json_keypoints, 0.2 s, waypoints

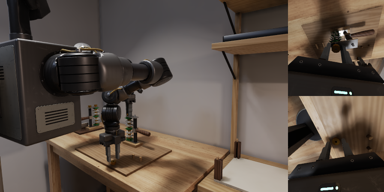R 352 -106 45, 0 0 -100, 96 -27 0, 36. L 607 -10 195, 0 0 -100, -57 -82 0, 33. Base. Camera -258 -667 418, 84 53 -11, 53 -84 -2
{"right": {"points": [351.9, -105.8, 165.1, 325.5, -98.0, 45.0, 379.2, -113.2, 45.2]}, "left": {"points": [607.1, -10.3, 315.0, 591.8, -31.7, 195.0, 621.7, 11.7, 195.0]}, "base": [0.0, 0.0, 0.000]}

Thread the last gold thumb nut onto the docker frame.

{"right": {"points": [352.0, -105.9, 155.9, 325.7, -98.2, 35.8, 379.4, -113.4, 36.1]}, "left": {"points": [600.3, 8.2, 335.7, 588.5, -15.9, 215.8, 618.2, 27.9, 215.8]}, "base": [-0.1, 0.0, 0.000]}
